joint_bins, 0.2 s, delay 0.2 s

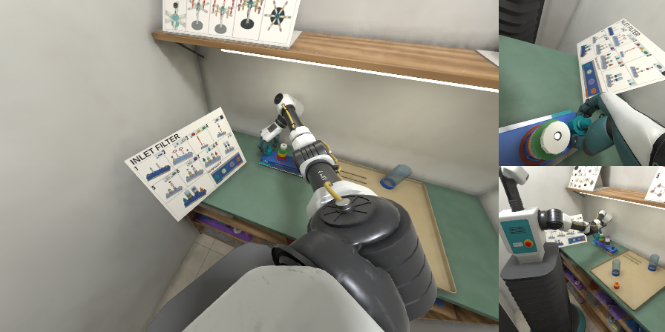R joints 42 42 49 67 -102 -94, 462 -495 77, -1 0 -100, 28 96 0, 30, tips 15 23 124, 24 69 126, 7 68 126, -10 40 66, -21 39 60. Torso joints 392. Base. Head -38 50. Camera 59 -53 669, 49 -39 -78, -62 -79 1

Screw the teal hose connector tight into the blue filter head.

91 143 173 156 162 184 37 128 128 128 128 128 128 128 128 128 128 128 127 129 128 127 128 128 128 128 128 128
